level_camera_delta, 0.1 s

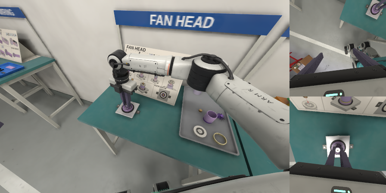R -102 421 362, 0 100 0, 87 0 -50, 19. L -391 188 87, 0 100 0, 99 0 17, 128. Base. Head -10 45. Camera 1273, 0 71 71, 100 0 0

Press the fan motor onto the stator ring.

R500510500500500500481 L500500500 B500500500
